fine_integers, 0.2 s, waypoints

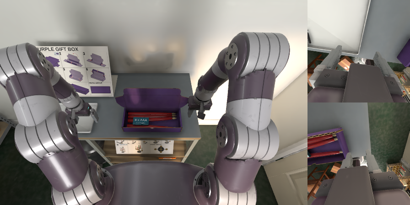R 401 -203 117, 0 1 -100, 0 -100 -1, 40. L 392 349 78, 1 -1 -100, 0 -100 1, 94. Base. Head 0 55. Camera 15 1 772, 57 0 -82, 0 -100 0
40146,-20308,11691,-31320,-44,-75,4019,39230,34876,7753,31271,-2,95,9400,0,0,0,8,9605

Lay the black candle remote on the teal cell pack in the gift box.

40138,-20283,11699,-31362,-50,-213,4074,38692,46761,6400,31385,-99,2,9400,23,34,1,12,9618
